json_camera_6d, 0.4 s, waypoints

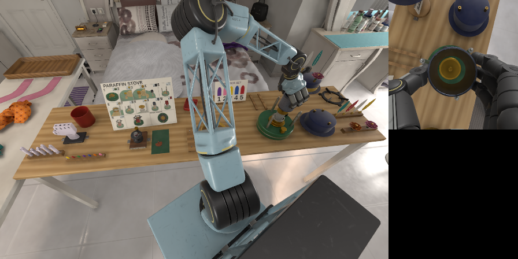R 527 -174 898, 45 43 78, 32 74 -59, 80, tips 0 -55 176, 30 41 178, 0 49 178, -30 41 178. Base. Camera 870, 0 -61 -79
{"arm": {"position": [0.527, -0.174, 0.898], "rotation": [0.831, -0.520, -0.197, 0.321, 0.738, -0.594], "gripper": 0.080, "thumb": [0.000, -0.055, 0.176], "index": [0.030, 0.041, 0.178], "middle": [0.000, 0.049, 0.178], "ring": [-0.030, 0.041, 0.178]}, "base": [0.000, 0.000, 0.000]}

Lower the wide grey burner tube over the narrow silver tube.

{"arm": {"position": [0.525, -0.136, 0.952], "rotation": [0.829, -0.517, -0.212, 0.312, 0.743, -0.592], "gripper": 0.065, "thumb": [0.000, -0.039, 0.175], "index": [0.030, 0.035, 0.178], "middle": [0.000, 0.037, 0.177], "ring": [-0.030, 0.034, 0.176]}, "base": [0.000, 0.000, 0.000]}
